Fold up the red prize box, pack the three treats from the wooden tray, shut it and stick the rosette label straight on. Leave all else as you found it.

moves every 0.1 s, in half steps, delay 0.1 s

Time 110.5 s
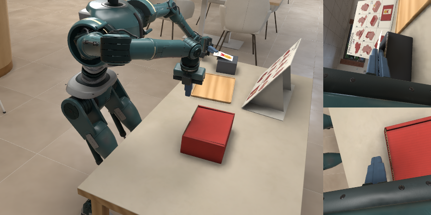C531 R536645516509597524594500466000e473579457 L591656679552500414500600500000e512607701

L500420500
L500448500e463490515
Le491494504
hold
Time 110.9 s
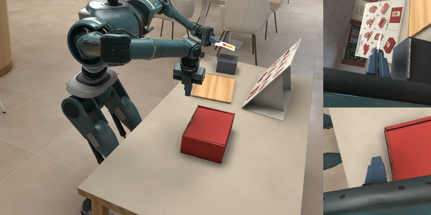C531 R536645516509597524594500466000e473579457 L591645679551500414500600501000e503604705

hold
B499499501
B495495507
B486488519
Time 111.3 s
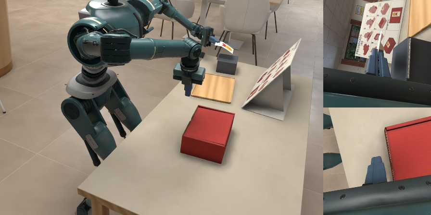C531 R536645517508597524594500466000e473579457 L590646679552500415500600500000e502604705

L497498501 B476479532
B468472542
B464468548
B464468548
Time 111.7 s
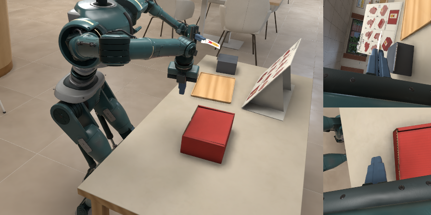C531 R528645521506597525597500477000e472579454 L563645689561500421500600500000e473604704

B468470544
B474477535
B483485524
B493494510
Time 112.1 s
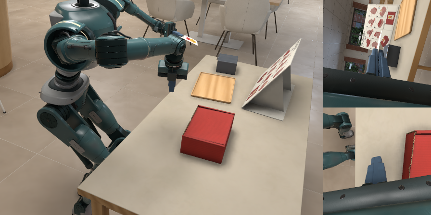C531 R519645524503597526599500488000e471579452 L536645695570500428500600500000e445604700

hold
hold
hold
hold
